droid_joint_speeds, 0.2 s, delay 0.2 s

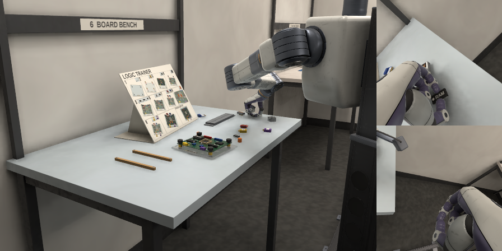R joints 39 75 -38 130 55 -75 50, 472 -310 163, 0 0 -100, 100 0 0, 0, tips 17 41 104, 19 51 106, 6 44 64, -10 43 57, -22 42 52. L joints 68 1 -90 66 31 -82 94, 637 -42 0, 3 1 -100, -93 -37 -3, 4, tips 18 -33 106, 18 -59 108, 7 -44 66, -10 -40 58, -21 -40 53. Torso joints 676. Base. Camera -799 939 433, 88 -38 -27, -40 -92 0

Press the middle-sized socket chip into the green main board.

[0.01, -0.01, 0.00, 0.00, 0.01, -0.01, 0.00, 1.00, 0.000, 0.000, 0.000, 0.000, 0.000, 0.000, 0.000, 0.000, 0.017, 0.000, -0.006, 0.015, 0.003, -0.005, 0.010, 0.23, 0.55, 0.08, 0.88, 0.19, -0.11, -0.27, 1.00, 0.000, 0.000, 0.000, 0.000, 0.000, 0.000, 0.000, 0.000, 0.000, 0.000, 0.000, 0.000, 0.000, 0.000, 0.000, -0.003, 0.000, 0.000, 0.00]
